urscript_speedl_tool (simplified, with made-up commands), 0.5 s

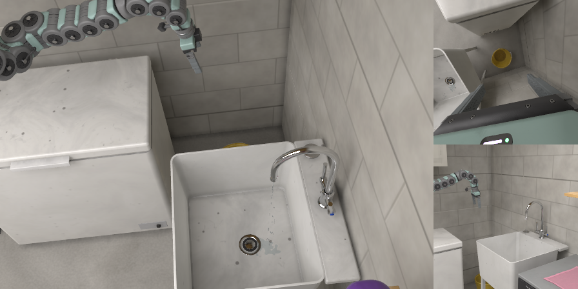R -155 1166 1221, 17 98 14, -4 -14 99, 110. Base. Camera 2297, -6 82 57, 100 7 0

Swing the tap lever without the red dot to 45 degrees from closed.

speedl(in_tool([-0.030, -0.146, -0.003, -0.07, -0.20, 0.03]), a=5)
rq_move(0)
set_base([0.000, 0.000, 0.000])
